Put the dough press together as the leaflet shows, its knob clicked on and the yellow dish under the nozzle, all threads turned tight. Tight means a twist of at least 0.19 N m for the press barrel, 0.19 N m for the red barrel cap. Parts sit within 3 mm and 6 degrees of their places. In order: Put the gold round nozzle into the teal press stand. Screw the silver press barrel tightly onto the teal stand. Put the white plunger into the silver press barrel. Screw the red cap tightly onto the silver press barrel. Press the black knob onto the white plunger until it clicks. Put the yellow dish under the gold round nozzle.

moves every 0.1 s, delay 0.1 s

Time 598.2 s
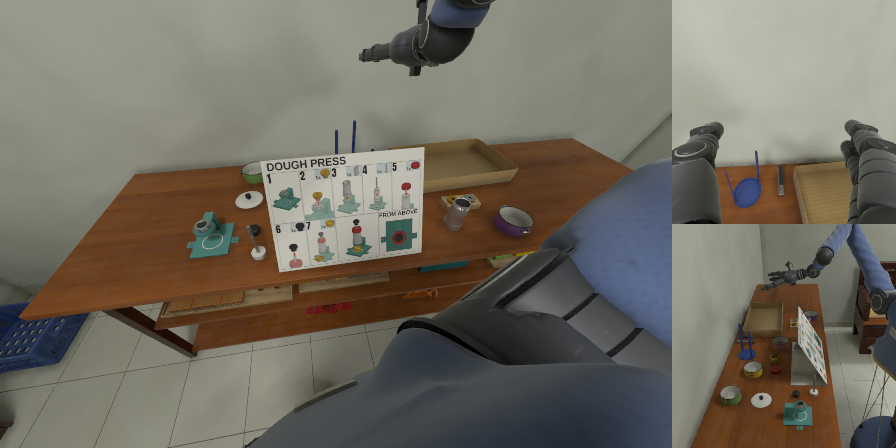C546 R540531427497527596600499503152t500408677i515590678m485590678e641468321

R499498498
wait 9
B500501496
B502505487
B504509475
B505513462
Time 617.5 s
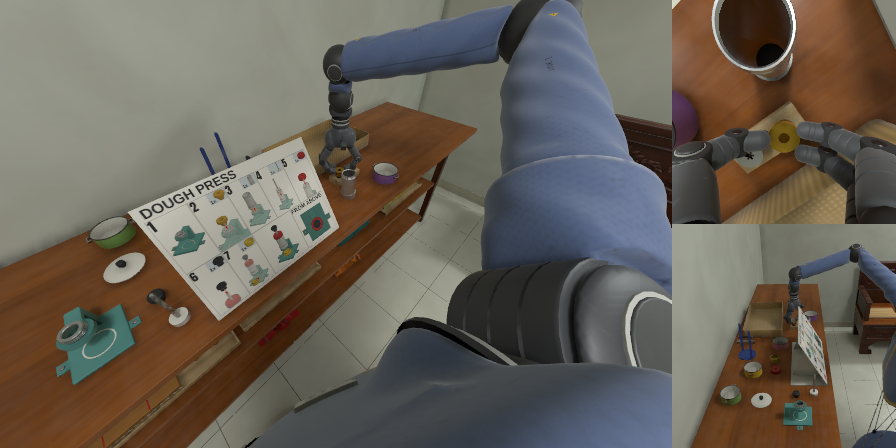C546 R502626441500600500400500492029t500473659i515524660m485524660e594513388

R497464497510495502500e516487489
R492454493513493502500e517482486
R486449491514492502500e515483487
R479451489513492502500e508484490
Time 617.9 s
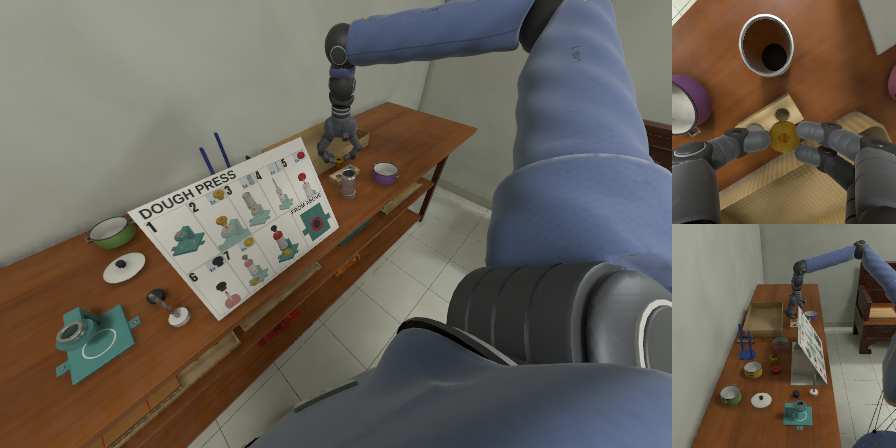C546 R501612441496599514401499484029t500472659i515524660m485524660e600507383

R473455488511492502500e500483493
R466461486508492502500e490483497
R461465484506492501500e482482500
R456472482503491500500e475482503
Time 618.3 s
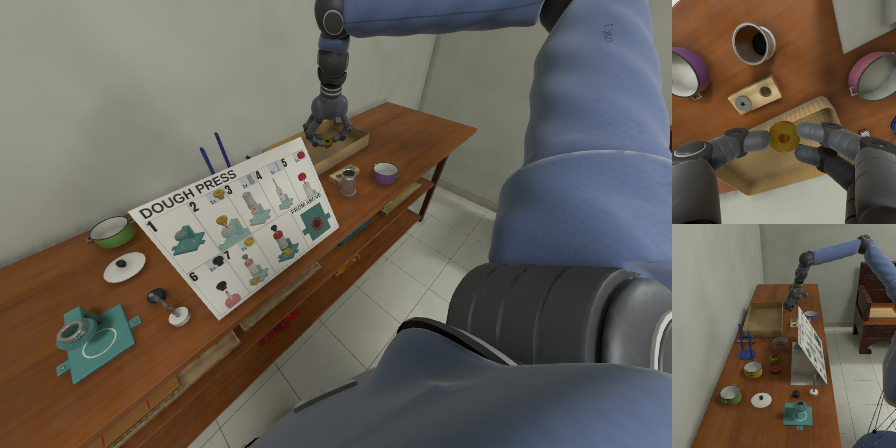C546 R489592437490595529404499472029t500472659i515524660m485524660e600498380

R454477481501491500500e470484504
R452483480500492500500e468487505
R451488480500492501500e466490506
R450491480500492501500e465491506
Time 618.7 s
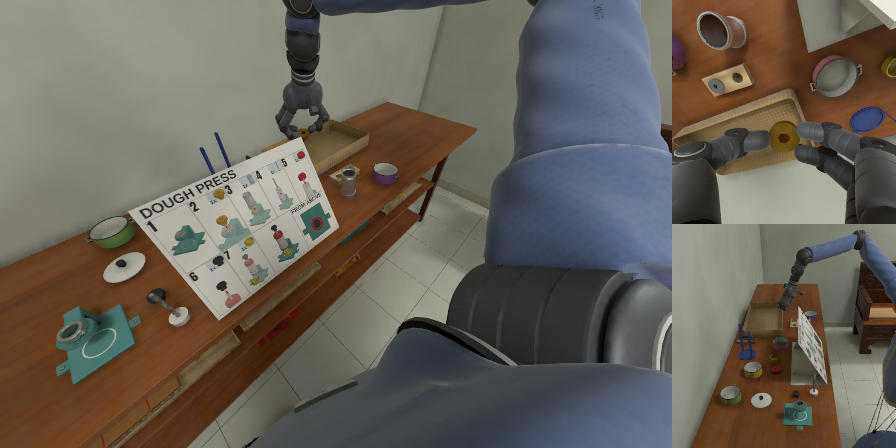C546 R467582428486594530409500459029t500472659i515524660m485524660e582488382

R450494480500491500500e463492506
R450497479500491500500e463495506
R451499478500492501500e463496505
R452499476500492501500e464497503
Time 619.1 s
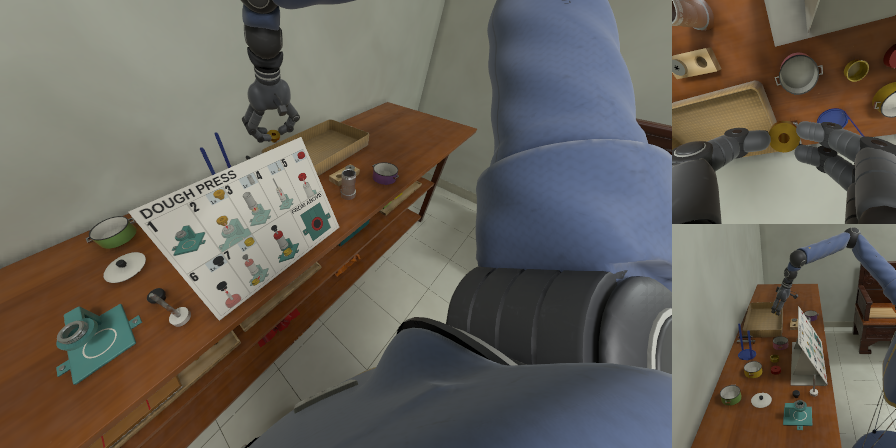C546 R447581421483594529414500448029t500472659i515524660m485524660e568485384

R452498474501491501500e464498502
R453498472501491501500e464498502
R455498470500492501500e465498501
R458499467500492501500e466498499
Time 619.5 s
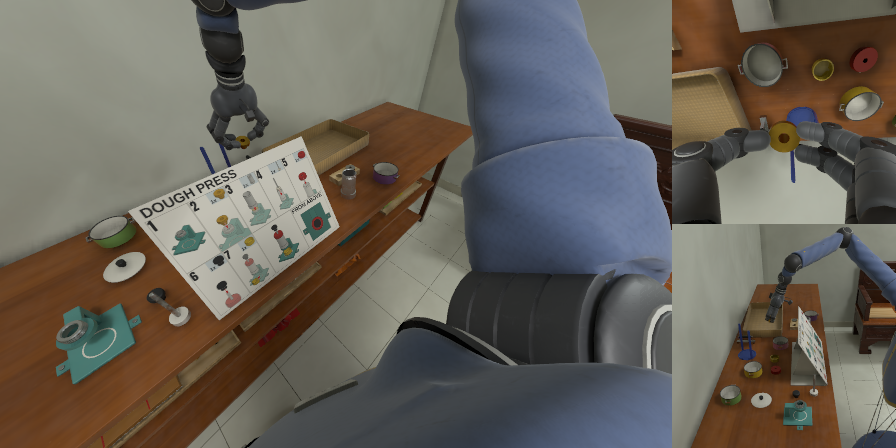C546 R424581408478594526423500437029t500472659i515524660m485524660e547481384

R460500464500491500500e466499498
R461499461500491500500e467498497
R463499459500491501500e468498496
R466499457500491501500e470498495
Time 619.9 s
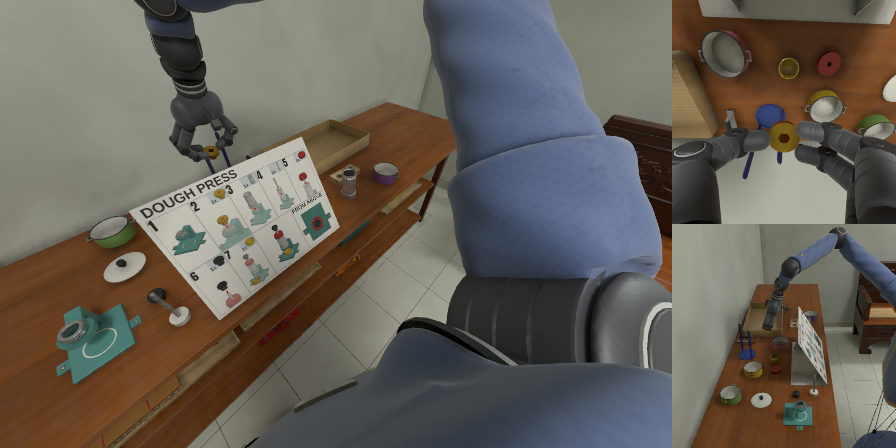C546 R406581392475594524431500427029t500473659i515524660m485524660e532479381

R469499456500492500500e471499495
R472498454500492500500e471499494
R474499452499491500500e473498493
R476499450499491500500e475497492
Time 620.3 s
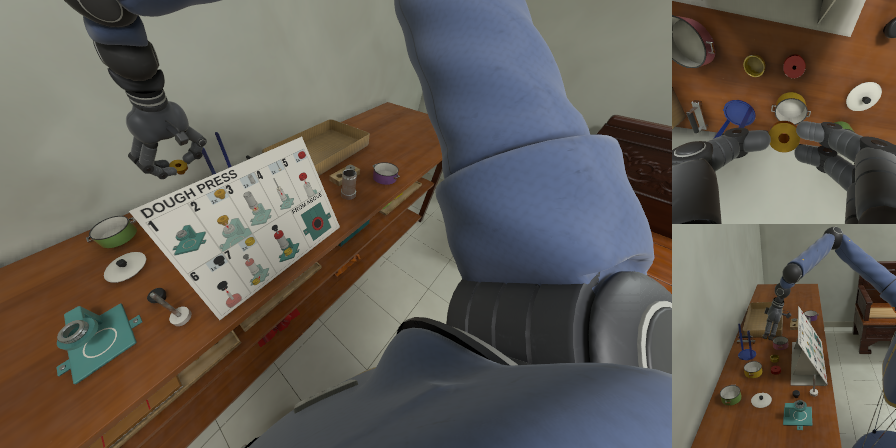C546 R394581376473594521440500420029t500472659i515524660m485524660e521477379

R479499450500492500500e475498492
R482499448500492500500e476498491
R484499447500491500500e477497491
R486499447499491500500e478497490
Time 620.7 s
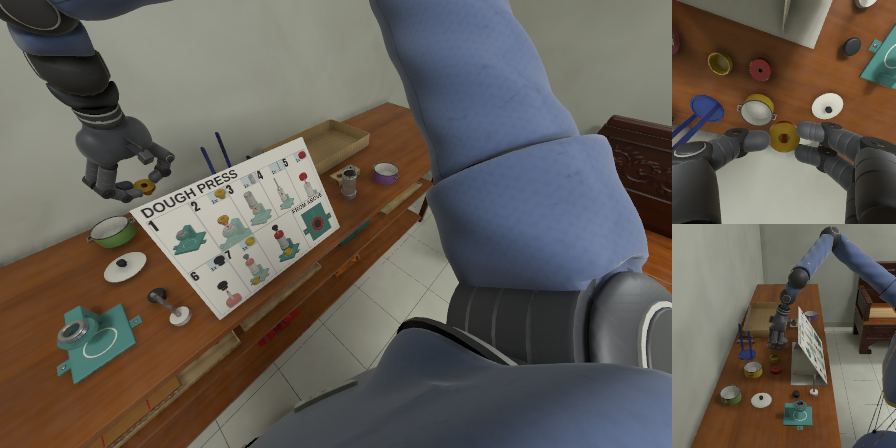C546 R384582351471594517452500412029t500472659i515524660m485524660e507474373

R488500447499492500500e477498490
R488502447499492500500e476499489
R488503447499491500500
R488505447499491498500
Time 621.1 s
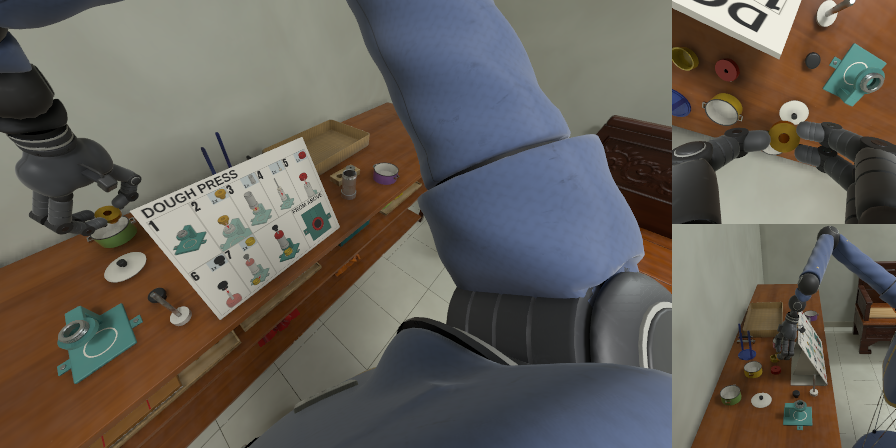C546 R379583328469594512464500407029t500472659i515524660m485524660e496472367

R488507447499491496500
R487511448498491493500e462502479
R487514449497492491500e458504476
R488520452497492488500e454510475
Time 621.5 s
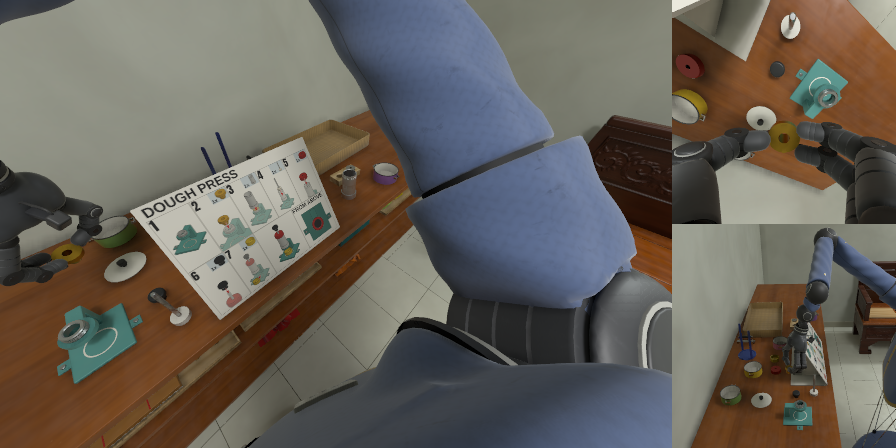C546 R374587305475597506476500403029t500472659i515524660m485524660e479473357

R489527458497492487500e452515474
R491531470498493487500e457517477
R494530481498494488500e465518482
R497522490498496492500
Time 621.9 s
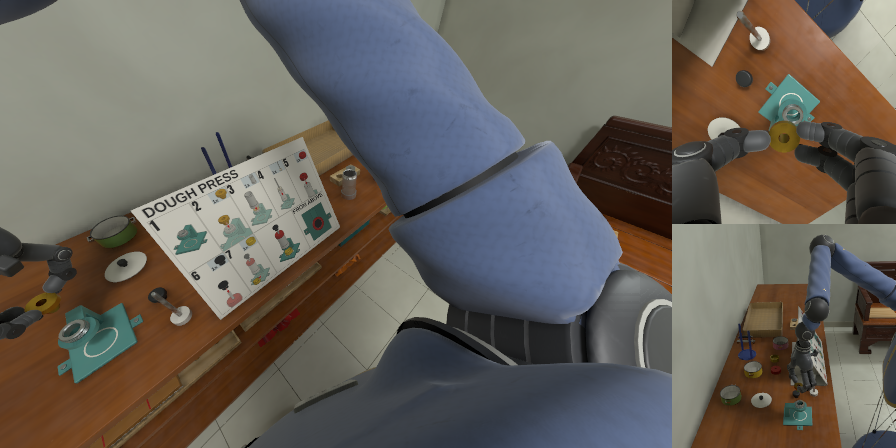C546 R370598291492600502486500401029t500472659i515524660m485524660e464477348

R500512497499498496500
R501504499
hold
hold
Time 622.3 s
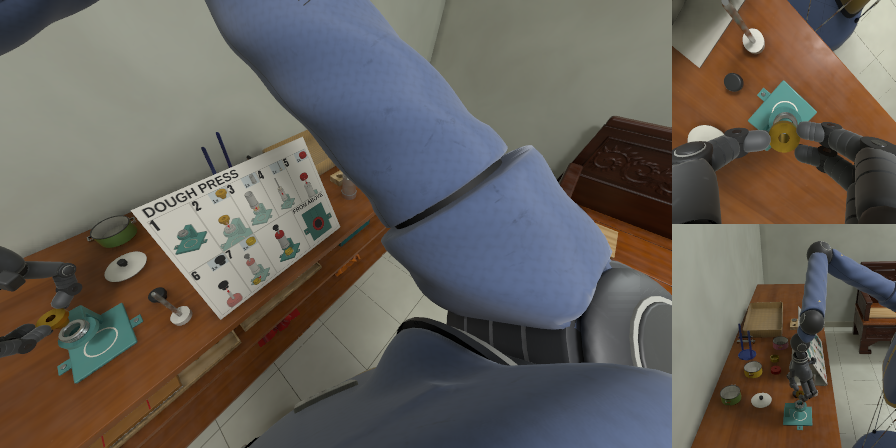C546 R370605288500600500490500400029t500472659i515524660m485524660e457482345

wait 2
R501499500
hold
R501499500
hold
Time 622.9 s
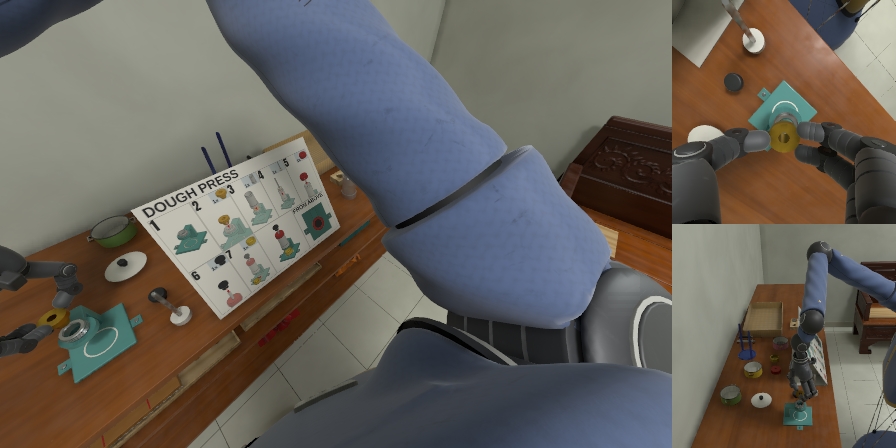C546 R370605289500600500490500400029t500472659i515524660m485524660e457482345

hold
R500499499
R499501499
R498506498
R498510497
R498511497
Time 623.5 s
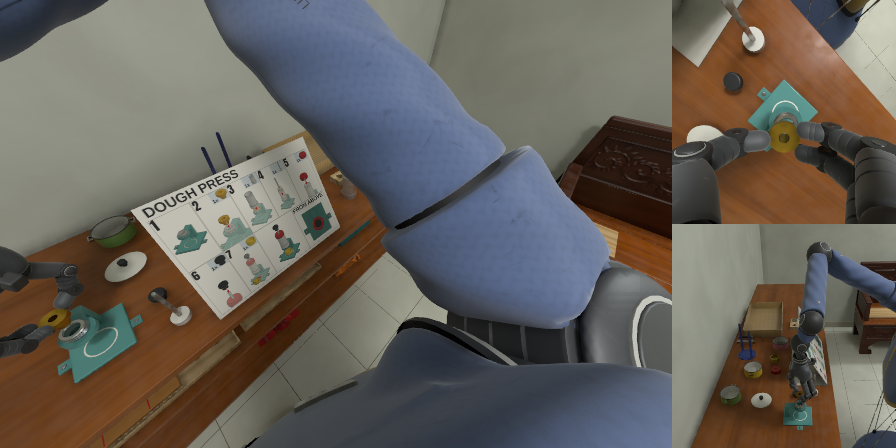C546 R369607288500600500490499400029t500472659i515524660m485524660e456484345

R498509498
R500506499
R501505499
R501506499
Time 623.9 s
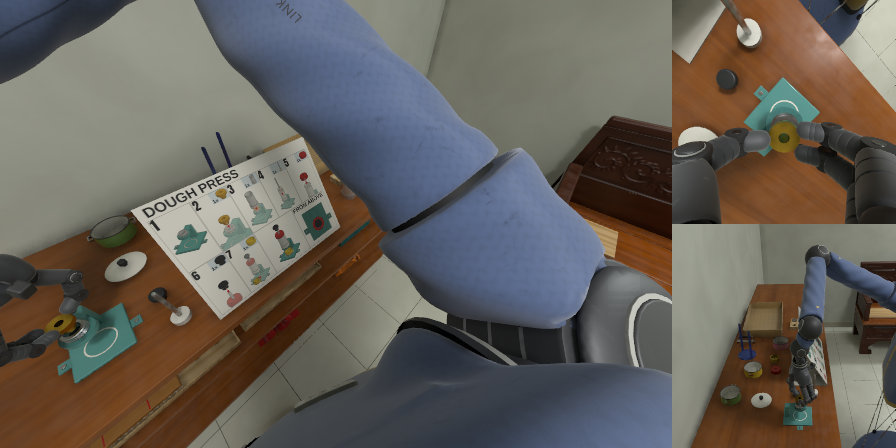C546 R369611288500600500490500400029t500472659i515524660m485524660e454486345

R500506499
R500505499
R500504499
R501503499
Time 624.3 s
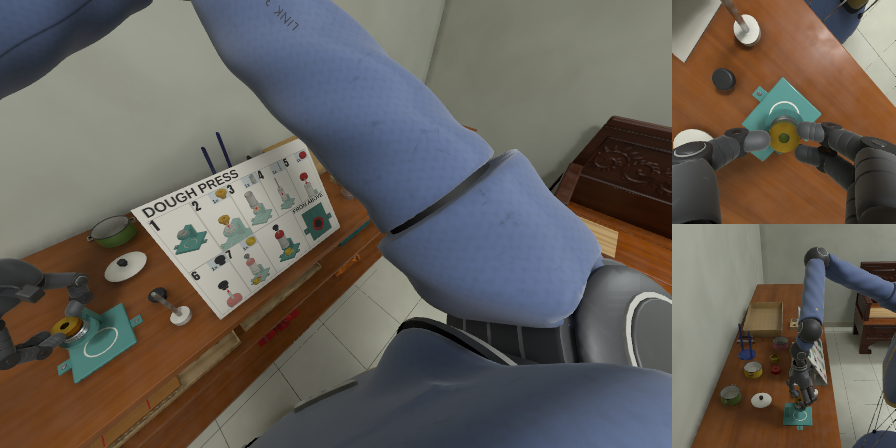C546 R369614288500600500490500400029t500472659i515524660m485524660e453488346

hold
hold
R500499499
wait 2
Rt500502501i500499502m500498501
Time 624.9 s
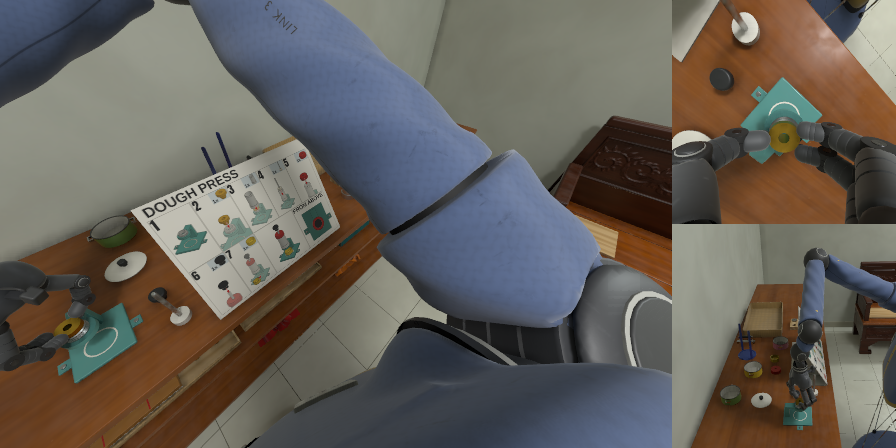C546 R369615288500600500490500400029t500472659i515524660m485524660e453488346

Rt500489512i500513513m500512512
Rt500463520i500540520m500539520
Rt500446517i500554516m500554517
Rt500452507i500548506m500549507
